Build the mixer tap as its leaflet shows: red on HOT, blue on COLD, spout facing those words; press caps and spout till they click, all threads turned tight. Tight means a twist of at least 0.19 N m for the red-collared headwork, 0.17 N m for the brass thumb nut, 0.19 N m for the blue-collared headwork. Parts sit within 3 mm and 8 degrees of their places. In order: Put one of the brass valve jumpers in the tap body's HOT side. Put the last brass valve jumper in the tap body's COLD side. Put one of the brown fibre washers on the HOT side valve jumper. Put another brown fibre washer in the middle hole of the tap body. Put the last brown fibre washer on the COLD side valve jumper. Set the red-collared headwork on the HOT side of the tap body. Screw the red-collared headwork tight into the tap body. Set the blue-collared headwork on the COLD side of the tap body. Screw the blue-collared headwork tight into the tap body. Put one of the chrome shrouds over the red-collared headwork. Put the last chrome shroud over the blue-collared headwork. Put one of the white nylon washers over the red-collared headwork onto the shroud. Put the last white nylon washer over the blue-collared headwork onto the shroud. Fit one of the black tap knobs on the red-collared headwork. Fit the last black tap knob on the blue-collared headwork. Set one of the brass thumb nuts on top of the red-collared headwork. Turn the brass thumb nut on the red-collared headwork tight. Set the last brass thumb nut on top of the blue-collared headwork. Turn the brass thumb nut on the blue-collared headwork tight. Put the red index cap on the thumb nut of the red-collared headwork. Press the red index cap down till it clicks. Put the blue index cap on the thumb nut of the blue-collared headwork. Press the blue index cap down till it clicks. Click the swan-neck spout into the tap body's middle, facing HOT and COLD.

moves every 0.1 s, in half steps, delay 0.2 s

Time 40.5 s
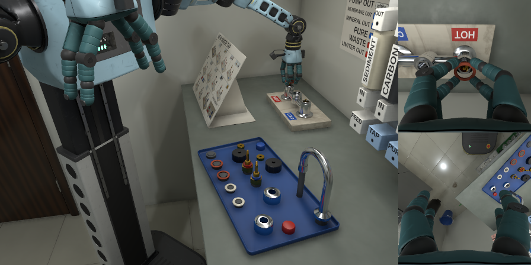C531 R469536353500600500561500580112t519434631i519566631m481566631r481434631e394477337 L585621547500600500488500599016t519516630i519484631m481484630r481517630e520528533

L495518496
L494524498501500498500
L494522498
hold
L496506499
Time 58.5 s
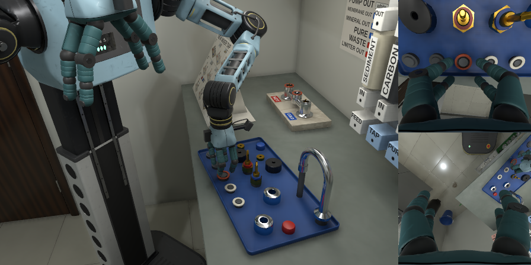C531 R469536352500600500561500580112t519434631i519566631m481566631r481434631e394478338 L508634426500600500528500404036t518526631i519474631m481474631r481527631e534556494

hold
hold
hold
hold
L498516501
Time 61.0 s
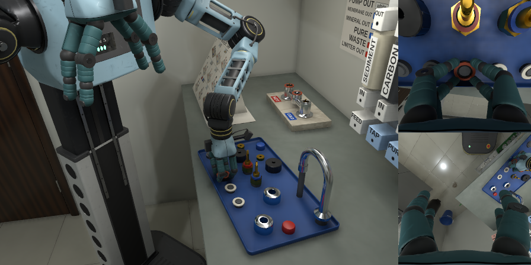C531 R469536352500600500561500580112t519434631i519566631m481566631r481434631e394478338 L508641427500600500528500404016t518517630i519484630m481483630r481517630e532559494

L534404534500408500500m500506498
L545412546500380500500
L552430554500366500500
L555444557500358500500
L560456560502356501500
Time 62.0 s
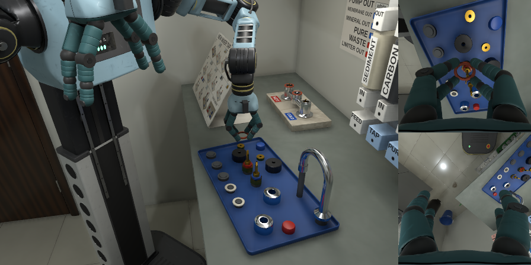C531 R469536353500600500561500580112t519434631i519566631m481566631r481434631e394477337 L525617443500600500599500516016t518517630i519484630m481483630r481517630e531544516

L583482583500356500500
L593484590502356501500
L603486601502364499500
L615490611502376499500
L621494619501402498500
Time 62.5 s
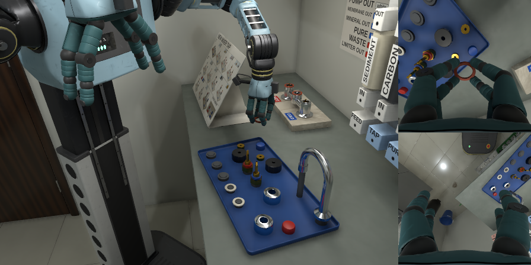C531 R469536353500600500561500580112t519434631i519566631m481566631r481434631e394477337 L541614459499600500542500591016t518517630i519484630m481483630r481517630e525533528

L626498622501434498500
L627502625501464498500
L627508625
L624516622
L619522618501500498500
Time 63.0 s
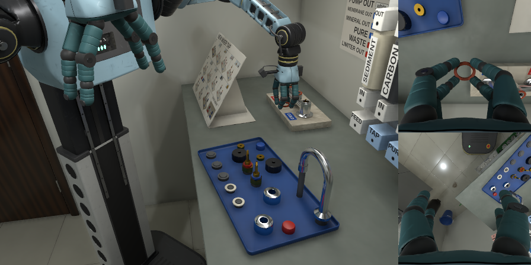C531 R469536353500600500561500580112t519434631i519566631m481566631r481434631e394477337 L566613482499600500488500599016t518517630i519484630m481483630r481517630e520525533

L606528604
L586532586
L558530560
L530520533
hold
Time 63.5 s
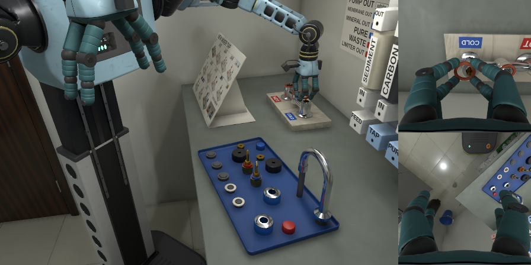C531 R469536353500600500561500580112t519434631i519566631m481566631r481434631e394477337 L588618503499600499487501599016t518517630i519484630m481483630r481517630e523530530

hold
hold
hold
hold
hold
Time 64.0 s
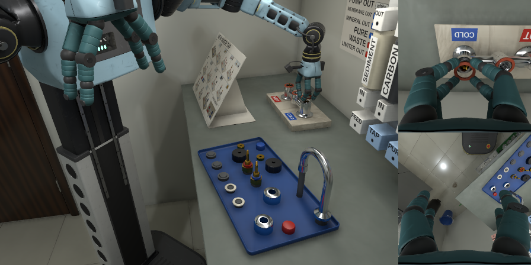C531 R469536353500600500561500580112t519434631i519566631m481566631r481434631e394477337 L590620506500600500487500599016t518517630i519484630m481483630r481517630e524533528

hold
L497498497
hold
L497498497
hold
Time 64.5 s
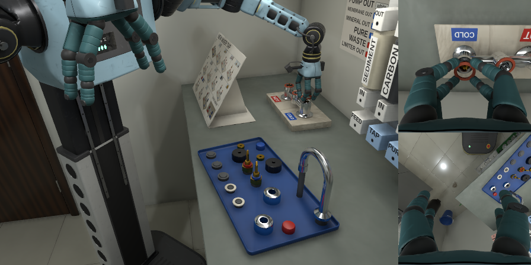C531 R469536353500600500561500580112t519434631i519566631m481566631r481434631e394477338 L590620506500600500488500599016t518517630i519484630m481483630r481517630e524533528

hold
L496498499
hold
L496500499
L496508499
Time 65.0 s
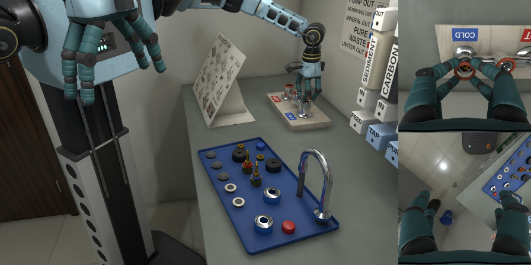C531 R469536353500600500561500580112t519434631i519566631m481566631r481434631e394477338 L590620506500600500488500599016t518517630i519484630m481483630r481517630e525533528

L496520499
L498524501
L498522501
L498514501
hold
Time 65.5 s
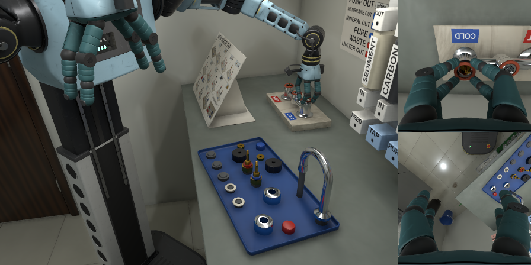C531 R469536353500600500561500580112t519434631i519566631m481566631r481434631e394477338 L590623506499600500488500599016t518517630i519484630m481483630r481517630e525534527

hold
hold
Li501505499m501505499r501495499
L498498499t500499500i500502500m500502500r500498500
Lt500501500i500499500m500499500r500501500
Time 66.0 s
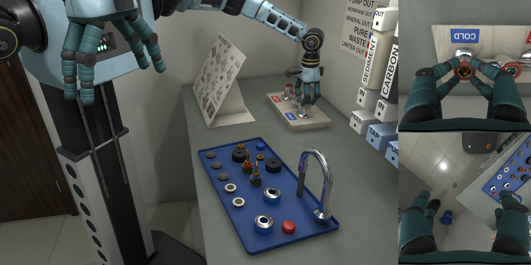C531 R469536353500600500561500580112t519434631i519566631m481566631r481434631e394477337 L590625506500600500488500599016t518516630i519484630m481483630r481517630e525535527

Lt500503500i500497500m500497500r500503500
Lt500505500i500495500m500495500r500505500
Lt500508500i500491500m500492500r500508500
hold
Li500495500m500496500r500503500
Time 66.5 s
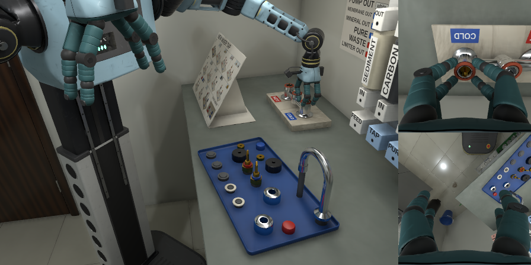C531 R469536353500600500561500580112t519434631i519566631m481566631r481434631e394477338 L590625506500600500488500599024t519521631i519480631m481479631r481521630e525535527

hold
hold
L490470491499502498500i500501500
L479444480498508499500t500496500i500508499m500507499r500493499
L452428447498520499500t500500501i500501500m500501500r500500501
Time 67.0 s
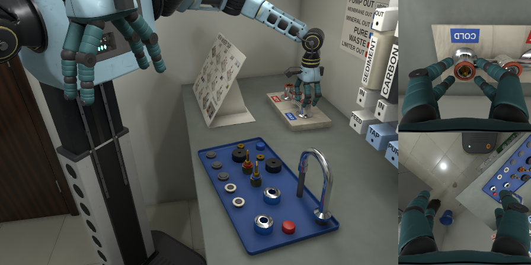C531 R469536353500600500561500580112t519434631i519566631m481566631r481434631e394477338 L590625506500600500488500599036t519526631i519474631m481474631r481526631e525535527

L422432414500534500500t500494499i500510498m500510498r500490498
L399448387500544500500t500501501i500497501m500498501r500502501
L386464373500550500500t500501500
L381478367499552502500i500495501m500495501
L380488365499554502500
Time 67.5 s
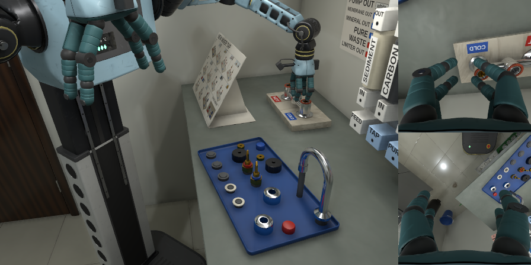C531 R469536353500600500561500580112t519434631i519566631m481566631r481434631e394477338 L579614492501600500505500600028t519523631i519479631m481479630r481521630e521527532

L380496365499554502500
L378504364499552502500
L378512364498550501500
L380520365498548501500
L381530367498546501500e536584431
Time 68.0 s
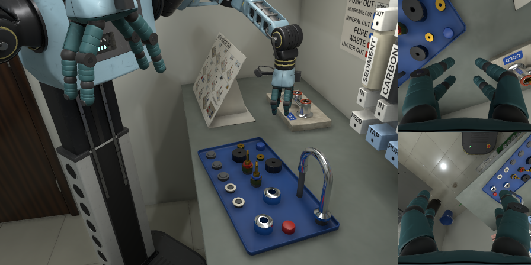C531 R469536353500600500561500580112t519434631i519566631m481566631r481434631e394477338 L556612466500600501540499592033t519525631i519475631m481475631r481524631e523529530

L384540370500544500500e536590415
L392556381500538500500
L403570392498530499500
L425578419498520499500
L448576446
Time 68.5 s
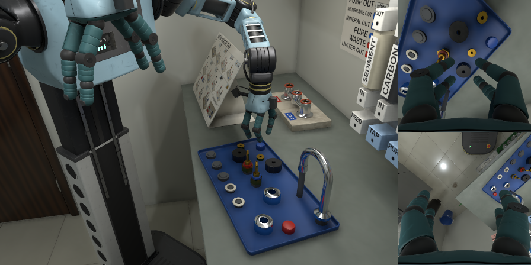C531 R469536353500600500561500580112t519434631i519566631m481566631r481434631e394477338 L534620441500600501565500576033t519525631i519475631m481475631r481524631e529545517

L472556474
hold
hold
hold
hold
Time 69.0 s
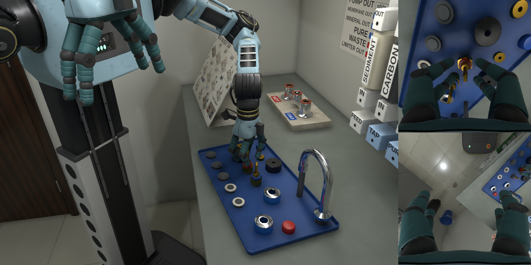C531 R469536353500600500561500580112t519434631i519566631m481566631r481434631e394477337 L526632432500600500570500572033t519525631i519475631m481475631r481524631e530557506

hold
hold
hold
hold
hold
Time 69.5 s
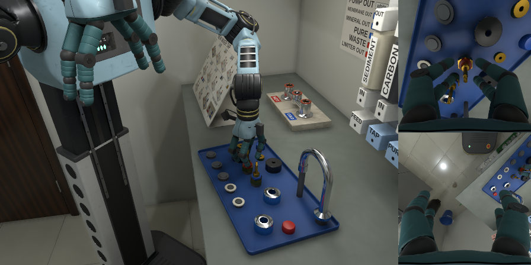C531 R469536352500600500561500580112t519434631i519566631m481566631r481434631e394477338 L526632432500600500570500572033t519525631i519475631m481475631r481524631e529557506

Le509490496
Le522472489
Le532454482
Le536444475
Le537438473
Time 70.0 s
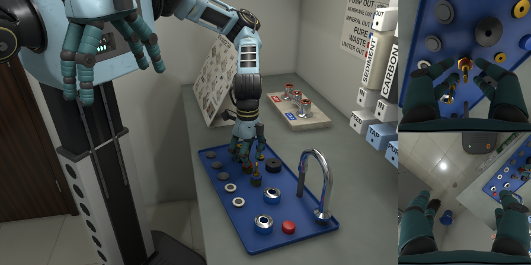C531 R469536353500600500561500580112t519434631i519566631m481566631r481434631e394478338 L526632432500600500570500572033t519525631i519475631m481475631r481524631e531556505

Le535436470
Le532436465
L499498504e530434459
Le528430458
Le522440456
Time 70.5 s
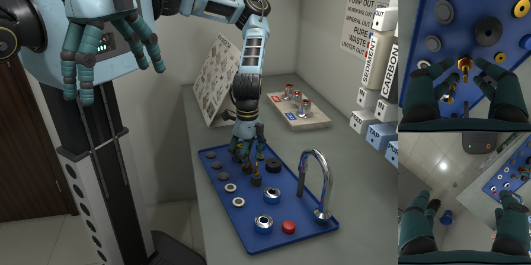C531 R469536353500600500561500580112t519434631i519566631m481566631r481434631e394477338 L526632432500600499570500572033t519525631i519475631m481475631r481524631e537544500

hold
hold
L499500502
hold
hold
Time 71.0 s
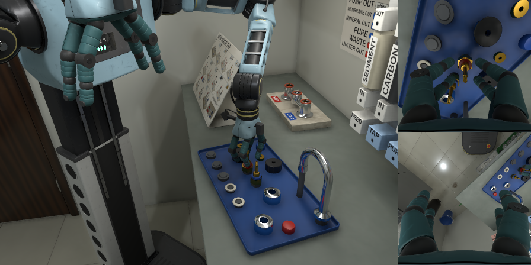C531 R469537352500600500561500580112t519434631i519566631m481566631r481434631e394477338 L526632432500600500570500572033t519525631i519475631m481475631r481524631e541534494

hold
L500516500
L500532500502500501500e496528493
L499542502
L499540502
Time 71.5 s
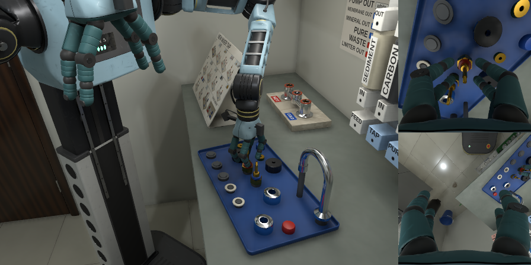C531 R469536353500600500561500580112t519434631i519566631m481566631r481434631e394477338 L527633432500600500570500572033t519525631i519475631m481475631r481524631e541534494

L499530502
L498522501
L498514501
hold
hold
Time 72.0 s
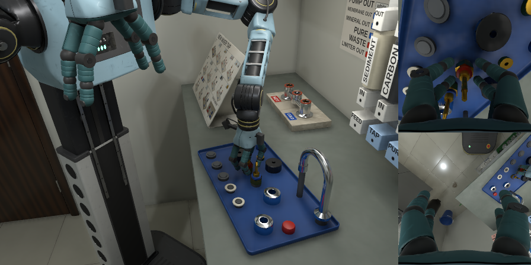C531 R469536353500600500561500580112t519434631i519566631m481566631r481434631e394477338 L527640432500600501570500572033t519525631i519475631m481475631r481524631e541539492

hold
hold
Lt500488500i500512500m500512500r500488500
hold
Lt500489500i500511500m500511500r500489500
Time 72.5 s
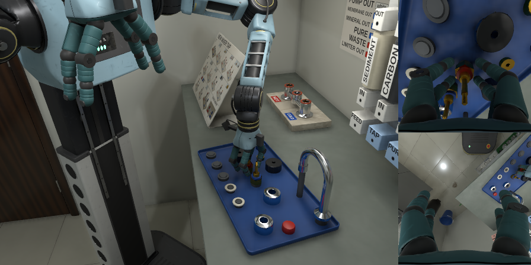C531 R469536353500600500561500580112t519434631i519566631m481566631r481434631e394477338 L527640432500600500570500572033t519525631i519476631m481475631r481524631e541540492

Lt500490496i500516494m500516494r500484494
Lt500498500i500503500m500503500r500497500
Lt500495498i500509496m500508497r500491496
Lt500490496i500516493m500515493r500484493
Lt500487494i500521489m500520490r500480489
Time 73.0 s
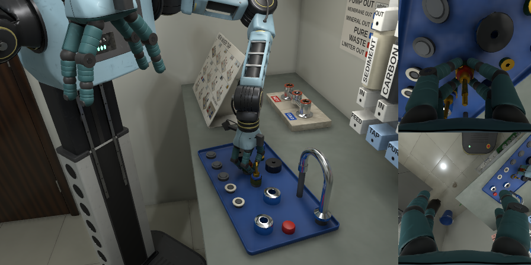C531 R469536353500600500561500580112t519434631i519566631m481566631r481434631e394477338 L527641432500600500570500572007t519512630i519488631m481488630r481511631e541540492

L499486502500498500500t500490495i500517491m500516492r500483491
L501466504t499491497i500515493m500514494r500485493
L513448527500484500500t499493497i500513494m500513494r500486494
L532440565500462500500m500512494r500487494
L552442606500438500500t499494498i500511495m500511495r500488495
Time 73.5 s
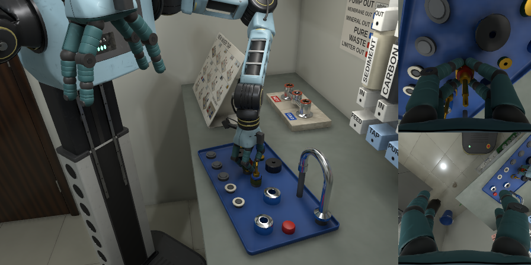C531 R469537352500600500561500580112t519434631i519566631m481566631r481434631e394477338 L527638432500600500569500572002t519509630i519491630m481491630r481509630e541539492

L566446635500422500500
L573454649500414500500
L578458654500410500500t499494498i500510496m500509496r500489495
L577462656500410500500t499495498i500508497m500507497r500491496
L577464656502410501500t499496499i500507498m500506498r500492497
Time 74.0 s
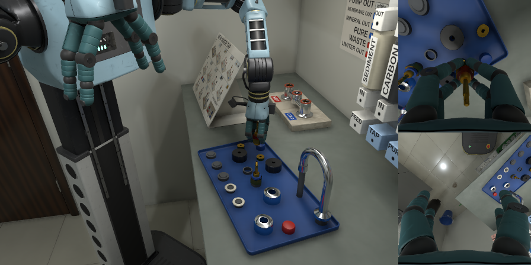C531 R469536353500600500561500580112t519434631i519566631m481566631r481434631e394477337 L538627454499600500532500595002t519510630i519491630m481491630r481510630e534532515

L577466656502410499500t499497499i500506498m500505498r500494497
L579468659502412499500t499498499i500505498m500504498r500495498e417484566
L579468659502412499500t499499500i500504499m500503499r500496499e424490556
L579470659500414500500i500502499m500502499r500497499e436496543
L577472656500416500500t500499500e453502528
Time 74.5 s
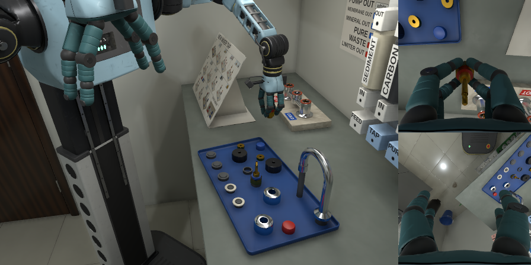C531 R469536353500600500561500580112t519434631i519566631m481566631r481434631e394477337 L554621485500600500472500596004t519510630i519490631m481490630r481510630e516526536

L577474656500416500500t500500499i500501499m500501500r500498499
L579476657502418499500
L578478659502422499500t499500500m501500500r500499500
L577480656502428499500t499498500i500504499m500503499r500496499
L576484652502434499500t499495498i500509496m500508496r500491496
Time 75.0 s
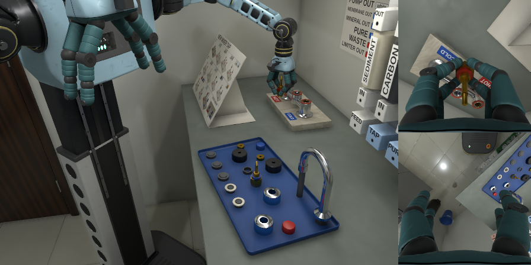C531 R469536353500600500561500580112t519434631i519566631m481566631r481434631e394477337 L569616516499600499424500565005t519511630i519489631m481489631r481511631e507526542

L568490635502448499500t500494497i500510496m500510496r500489495
L558500612502464499500t500496498i501507497m501507497r501492496
L543506578t499497499m501506498r501494498
L525506544503492497500i501508497m501507497r501492497
Lt499496498i501509496m501508496r501491496
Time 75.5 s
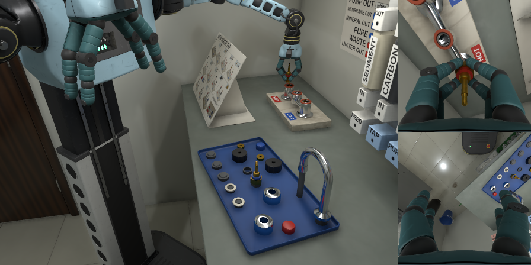C531 R469536353500600500561500580112t519434631i519566631m481566631r481434631e394477337 L583614543499600498405499532003t519510630i519490630m481490630r481510630e513526539

Li501508497m501508497
Lt500496498i501507497m501507497r501492496
Lt500495498i501509496m501508497r501491496
Lt499494498i501511495m501511496r501488495
Lt499493497i501512494m501512495r501487494
